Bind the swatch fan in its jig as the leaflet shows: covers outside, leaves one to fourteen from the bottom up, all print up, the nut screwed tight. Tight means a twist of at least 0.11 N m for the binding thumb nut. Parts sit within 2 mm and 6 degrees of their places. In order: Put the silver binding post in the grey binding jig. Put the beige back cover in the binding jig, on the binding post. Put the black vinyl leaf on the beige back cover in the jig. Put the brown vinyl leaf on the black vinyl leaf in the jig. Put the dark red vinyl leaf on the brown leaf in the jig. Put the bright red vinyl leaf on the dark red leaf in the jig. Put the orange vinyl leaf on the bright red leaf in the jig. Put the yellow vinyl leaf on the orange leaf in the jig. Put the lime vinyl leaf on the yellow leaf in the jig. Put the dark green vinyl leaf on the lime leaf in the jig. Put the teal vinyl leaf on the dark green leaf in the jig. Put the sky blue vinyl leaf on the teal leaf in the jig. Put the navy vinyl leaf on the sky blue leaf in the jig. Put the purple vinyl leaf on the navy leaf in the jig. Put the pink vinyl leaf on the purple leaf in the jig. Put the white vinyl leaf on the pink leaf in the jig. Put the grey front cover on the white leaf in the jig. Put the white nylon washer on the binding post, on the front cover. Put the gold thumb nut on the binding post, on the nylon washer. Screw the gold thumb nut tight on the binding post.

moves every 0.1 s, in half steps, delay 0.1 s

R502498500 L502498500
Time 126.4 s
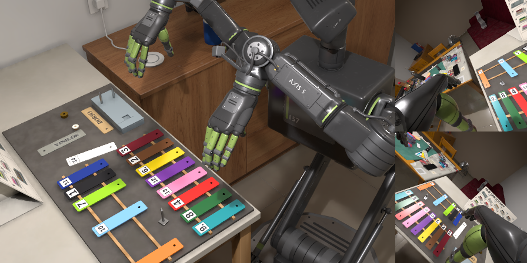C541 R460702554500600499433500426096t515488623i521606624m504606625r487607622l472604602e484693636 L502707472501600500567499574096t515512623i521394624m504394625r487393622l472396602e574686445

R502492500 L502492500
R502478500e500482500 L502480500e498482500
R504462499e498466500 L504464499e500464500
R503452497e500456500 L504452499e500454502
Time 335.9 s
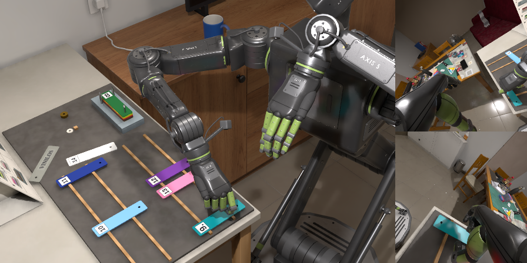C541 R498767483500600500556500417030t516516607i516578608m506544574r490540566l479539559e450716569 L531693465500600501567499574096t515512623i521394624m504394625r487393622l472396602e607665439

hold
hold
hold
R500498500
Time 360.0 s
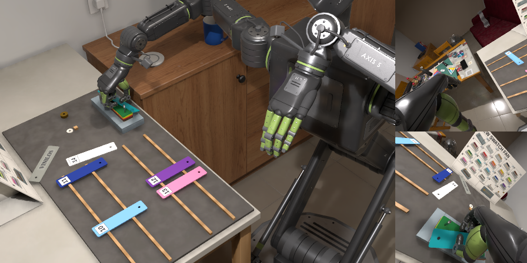C541 R419766591500600500419500442004t518529604i519552606m507544568r490541560l478540554e497709651 L532692466500600500567500574096t515512623i521394624m504394625r487393622l472396602e607665439

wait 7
R498504499
R499504496
R500504494
R502504491
R503504489
R505504486
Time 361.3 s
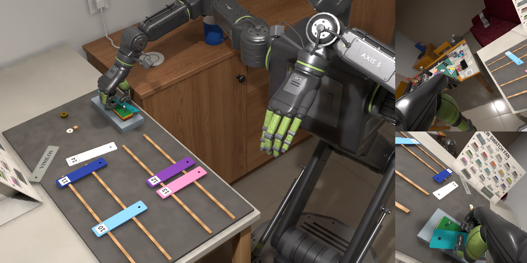C541 R420766590500600500419500442004t516529604i519552606m507544568r490541560l478540555e497709651 L532692466500600500567500574096t515512623i521394624m504394625r487393622l472396602e607665439

R505504486
R505504486
R505504486
R505504486
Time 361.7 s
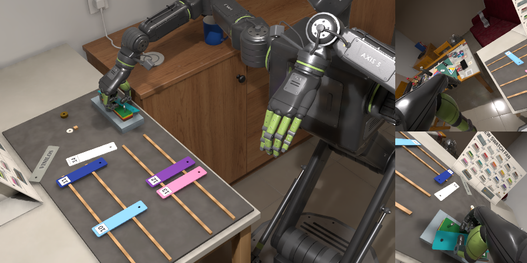C541 R421766589500600500419500442004t515529604i519552606m507544568r490541560l478540555e497709651 L532692466500600500567500574096t515512623i521394624m504394625r487393622l472396602e607665439

R505504486
hold
hold
hold
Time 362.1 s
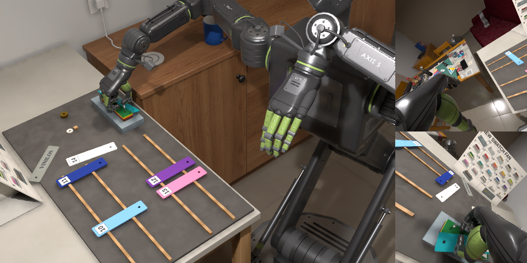C541 R422766588500600500419500442004t516529604i519552606m507544568r490541560l478540554e497709651 L532692466500600500567500574096t515512623i521394624m504394625r487393622l472396602e607665439

hold
Rt502501501i500498500m500500499
hold
Rt502502501
Rt502503501i501498500m500500499r500501499l500501499
Rt502503500i501497499m500500499r500501498l500501498
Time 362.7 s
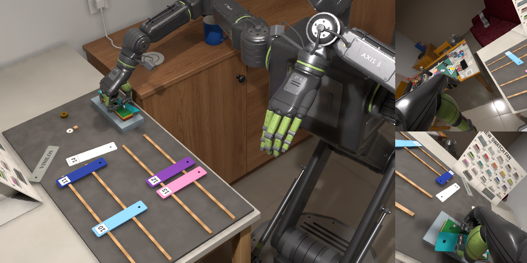C541 R422766588500600500419500442001t516531604i520550606m507544567r490541560l478540554e497709651 L532692466500600500567500574096t515512623i521394624m504394625r487393622l472396602e607665439

R498506492t502504500i501496499m500501498
Rt501504500i500496499m500501498r500501498l500501498
Rt501504501m500501498r500501498
Rt500504501i500498499m500500498
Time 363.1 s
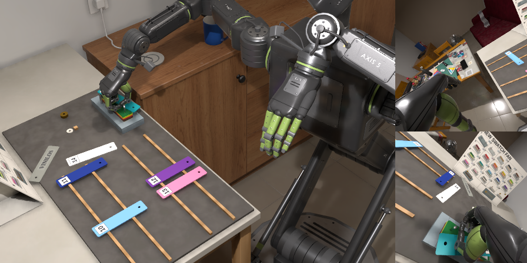C541 R421766587500600500419500442000t518536603i520547606m507545564r490543557l478542552e497709651 L532692465500600500567499575096t515512623i521394624m504394625r487393622l472396602e607665439

Rl501500499
Rt500504500
Rr499500499
hold
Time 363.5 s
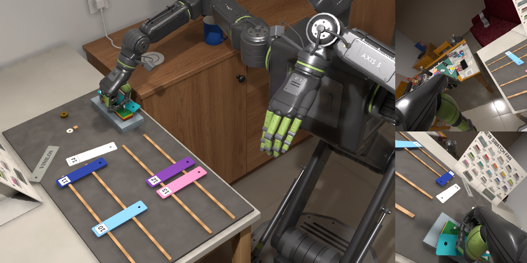C541 R422766587500600500419500442000t518537604i520548606m507545563r490543556l479542551e497709651 L532692465500600500567500574096t515512623i521394624m504394625r487393622l472396602e607665439

R500506500498500500500
R500506500497498503500
R500504502493498506500
R500504502489498507500
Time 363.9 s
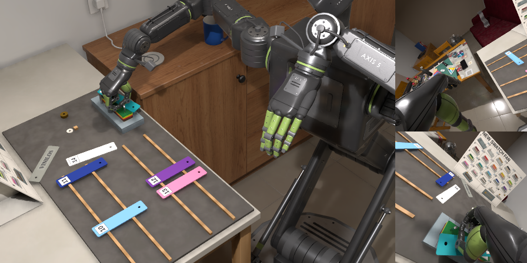C541 R422765587499600498419498441000t518537604i520548606m507545563r490543556l478542551e497709651 L532692465500600500567500574096t515512623i521394624m504394625r487393622l472396602e607665439

R500504500488498509500
R500504500488498509500e525518508
R500504500488496509500
R500504500488496509500
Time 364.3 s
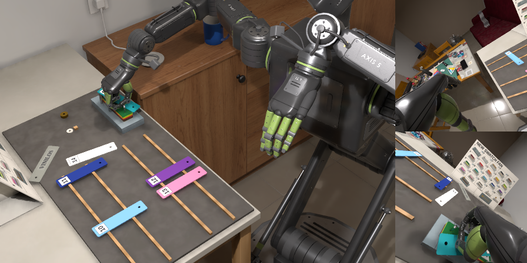C541 R421765587491599488421486440000t518537604i520548606m507545563r490543556l478542551e503712653 L532692465500600500567499574096t515512623i521394624m504394625r487393622l472396602e607666439

R500506500489498507500
R500506500493498504500
hold
R500506500498500500500
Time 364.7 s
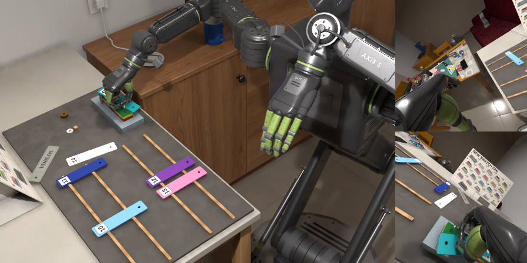C541 R421765587487598482422479440000t518538604i520548606m507545563r490543556l478542551e505713654 L532692466500600500567500574096t515512623i521394624m504394625r487393622l472396602e607666439

hold
hold
L500500498
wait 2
R500506498498498500500
R500506498493498504500
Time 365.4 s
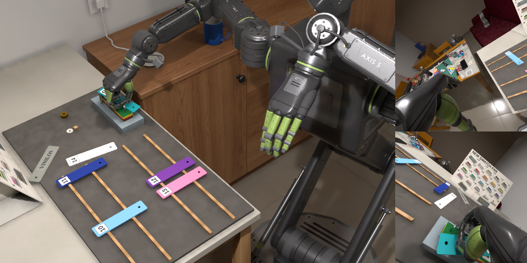C541 R421765587487597482422479441000t518538604i520548606m507545563r490543556l478542551e505713654 L532692466500600500567500574096t515512623i521394624m504394625r487393622l472396602e607666439

R500504500489498507500
R500504500488496509500
R500504500486496510500
R500504500484498510500
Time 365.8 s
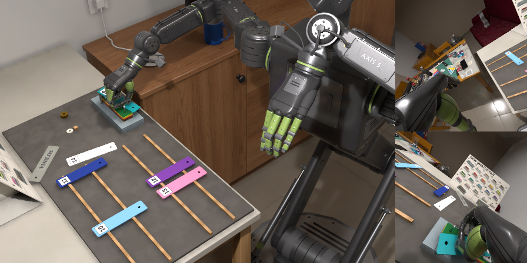C541 R421764587483595475425471441000t518538604i520548606m507545563r490543556l478542551e508716655 L532692466500600500567500574096t515512623i521394624m504394625r487393622l472396602e607666439

R500504500484498512500
R500504498486496512500
R500504498486496510500
R500504498484496510500
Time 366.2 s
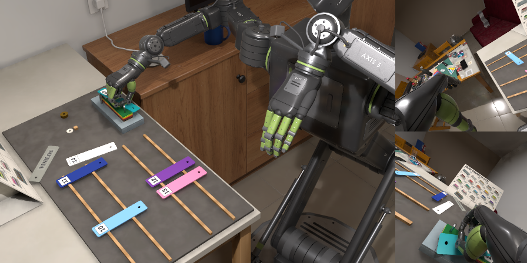C541 R421764586475589463430457443000t517538604i520548606m507545563r490543556l478542551e515726655 L532692466500600500567500574096t515512623i521394624m504394625r487393622l472396602e607666439

R500504498484496510500
R500504498486496510500
R499504496490498509500
R499504496491498506500
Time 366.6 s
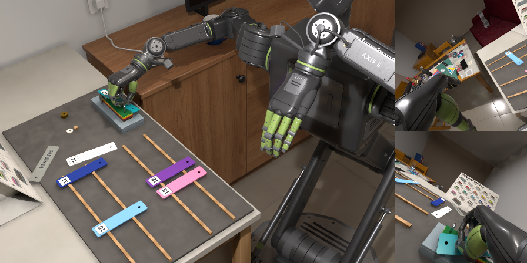C541 R421763587469583453435446447000t518538604i520548606m507545563r490543556l478542551e519738652 L532692466500600500567500574096t515512623i521394624m504394625r487393622l472396602e607666439

hold
hold
hold
hold
hold
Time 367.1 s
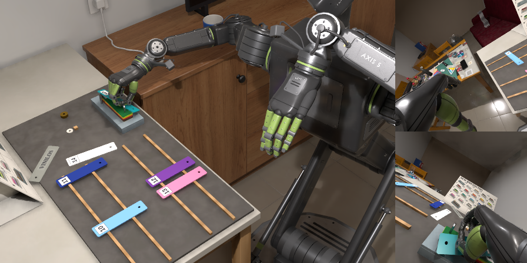C541 R422763587468581450436443448000t517538604i520548606m507545563r490543556l478542551e520740652 L532692466500600500567500574096t515512623i521394624m504394625r487393622l472396602e607666439

hold
R497504497503498503500t500502500i500498498m500500501r500500501l500500501
R497504497506496507500t500500501i499503500m500499505r501498503l501498502
R496502499508494508500t500498502i499508501m499501507r500498505l501498504
R494502500511492512500t500497503i499509502m499500506r500498508l501498507
R492500502512490514500
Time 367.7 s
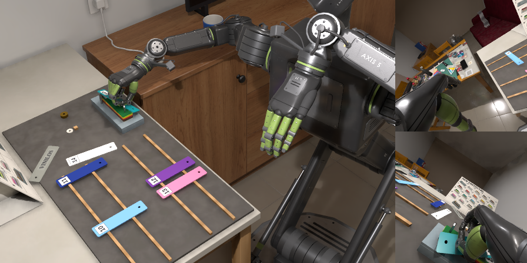C541 R421763587466581453441443443000t518538603i519554607m506545568r490541560l479540554e519741651 L532692466500600500567500574096t515512623i521394624m504394625r487393622l472396602e607666439

R493500504512490514500t499496504m500500502
R493502504514490513500t498496504m500500502r500500502l500500502
R495502503514490513500t498495504m500500502
R495502503513492511500m500500502
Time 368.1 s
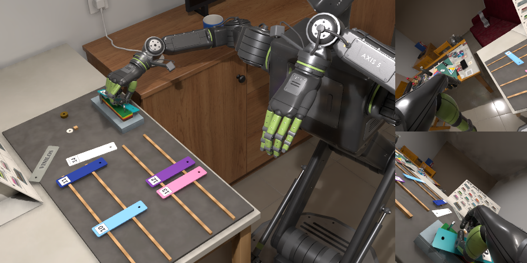C541 R420763588461582458451443434000t519538605i519558608m506544571r490540565l479539559e518742650 L532692466500600500567500574096t515512623i521394624m504394625r487393622l472396602e607666439

R493502504513492511500t498494504
R491502504513492509500m500500502
R491502504510494506500
R489504507509496502500t498495503m500499501
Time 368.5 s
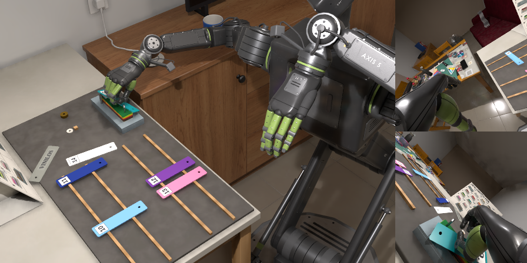C541 R419762589457582463458445427000t518536606i519558608m506544573r490540566l479539560e517742650 L532692466500600500567500574096t515512623i521394624m504394625r487393622l472396602e607666439

R487504507
R487504507504500499500
R488504509504502499500
R486504510503502497500t498495503
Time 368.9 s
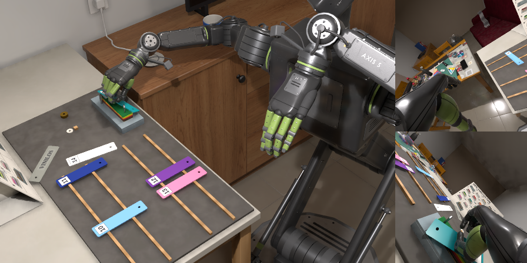C541 R417762591457584466460448424001t518535606i519558608m506543574r490540566l479539560e515740651 L532692466500600500567500574096t515512623i521394624m504394625r487393622l472396602e607666439

R485502508503500497500
R489502505504500499500
R491504504t498496503
hold
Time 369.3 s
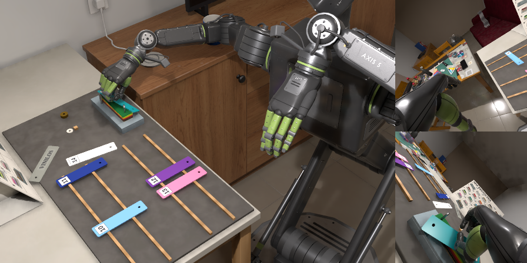C541 R416762593458585468459451423001t518535607i519558608m506543574r490540566l479539560e513739651 L532692466500600500567500574096t515512623i521394624m504394625r487393622l472396602e607666439

hold
hold
Rt498496502
hold
Rt499497502
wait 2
R496504499t498483502i498513499
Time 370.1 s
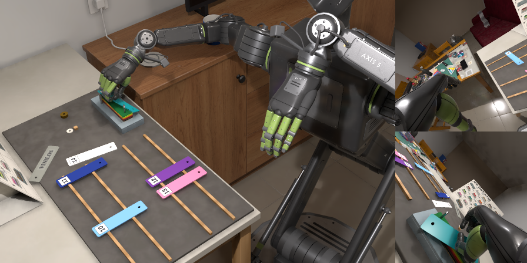C541 R415762593458585468459451423001t517535606i519558608m506543574r490540566l479539560e513739651 L532692466500600500567500574096t515512623i521394624m504394625r487393622l472396602e607666439

R494502500t497473502i497520499
R492502500501500498500t496472501
R492502502t498479500
R492504502502500500500t501487498
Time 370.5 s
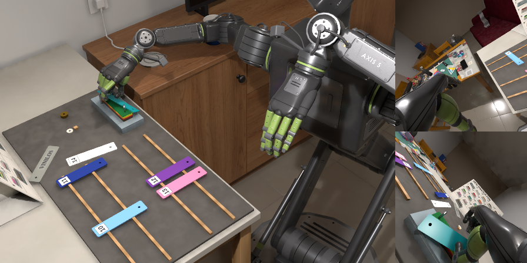C541 R414761593459585468458451423033t513512608i516577607m506543574r490540566l479539560e512738651 L532692466500600500567500574096t515512623i521394624m504394625r487393622l472396602e607666439

R494506501502500500500t502494498
Rt503498497
Rt503501497
Rt503503497
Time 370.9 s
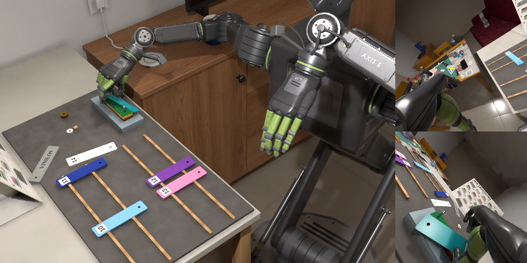C541 R414761594459586470458453423040t514506609i516578607m506543574r490540566l479539560e512737651 L532692466500600500567500574096t515512623i521394624m504394625r487393622l472396602e607666439

R497506497
Rt502504496
Rt502503496
Rt502503496
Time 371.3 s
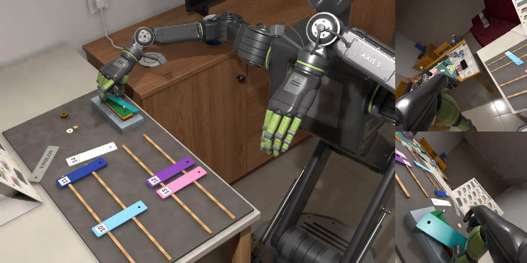C541 R414762595459586470458453423034t515512608i516578607m506543574r490540566l479539560e512737651 L532692466500600500567500574096t515512623i521394624m504394625r487393622l472396602e607666439

Rt501501496
Rt501500497
hold
Rt500497498
hold
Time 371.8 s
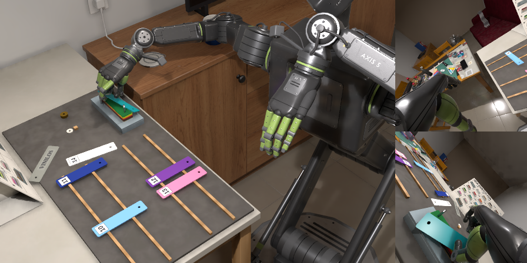C541 R414762594459586469458452423029t516517606i516578607m506543574r490540566l479539560e511738651 L532692466500600500567500574096t515512623i521394624m504394625r487393622l472396602e607666439

Rt500496498
Rt500496498
Rt499495498
hold
Rt499495498
Rt500495498
hold
Rt500495498
hold
Rt500496498
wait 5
R498504499t500496498
hold
R496506499499502502500
hold
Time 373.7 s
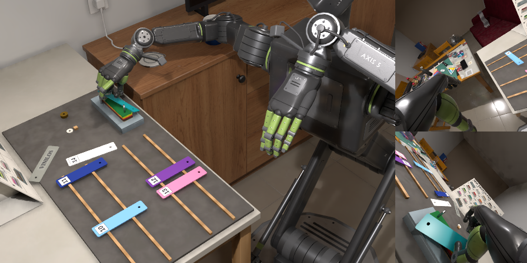C541 R414761594459586469458452423031t516515607i516578607m506543574r490540566l479539560e512738651 L532692466500600500567500574096t515512623i521394624m504394625r487393622l472396602e607666439

R497508503
R496510507
R496512509
R498512509
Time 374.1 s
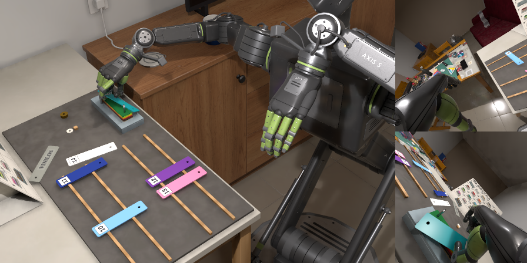C541 R413762595458585469458452423030t516516607i516578607m506543574r490540566l479539560e512738651 L532692466500600500567500574096t515512623i521394624m504394625r487393622l472396602e607666439

R498512509t500496499
R498510509
R498510507
R500510506t501497499
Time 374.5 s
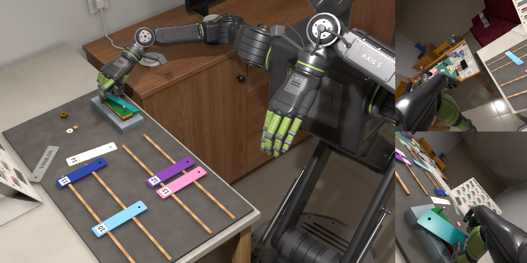C541 R413763597458585469458452423031t515515607i516578607m506543574r490540566l479539560e513739651 L532692466500600500567500574096t515512623i521394624m504394625r487393622l472396602e607666439

R501512506
R501512504
R501510504
R500510502
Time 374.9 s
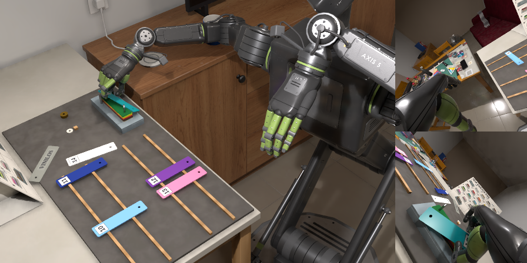C541 R414763599458585469458452423030t515516607i516578607m506543574r490540566l479539560e514740651 L532692466500600500567500574096t515512623i521394624m504394625r487393622l472396602e607666439

hold
Rt500500499
hold
R501496498
